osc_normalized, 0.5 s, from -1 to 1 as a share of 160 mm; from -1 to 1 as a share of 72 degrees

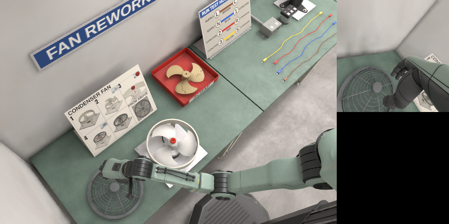R 552 457 158, -1 -2 -100, 86 52 -1, 66, tips 19 14 149, 27 99 150, 5 99 150, -16 99 146. Base. Camera 204 535 1406, 33 -33 -89, -64 -77 5

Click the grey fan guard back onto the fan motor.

[0.006, 0.109, -0.373, -0.001, 0.000, 0.178, -0.15, 0.000, 0.000, 0.000, 0.000, 0.000, 0.000, 0.000, 0.000, 0.000, 0.000, 0.000, 0.000, 0.000, 0.000, 0.000]
